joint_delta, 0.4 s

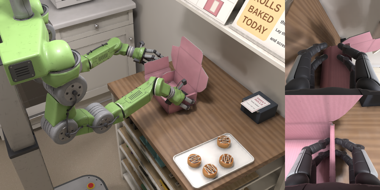R joints -14 -20 75 40 2 -58 123, 662 -99 890, 73 0 -68, 0 -100 0, 5, tips 19 -10 144, 18 12 143, -18 11 144, -18 -11 142. L joints 21 -15 70 35 90 -71 99, 661 195 953, 74 -60 -29, 0 -44 90, 26, tips 18 20 146, 18 -21 147, -18 -21 147, -18 20 146. Torso joints 710. Base. Camera -59 -1092 1973, 33 69 -65, 89 -45 -3

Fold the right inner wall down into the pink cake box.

R498496493505486517504495t500506497i499494497m499493497r499503499 L486510479492530513493516t500508500i500492500m500492500r500512500 B500500500
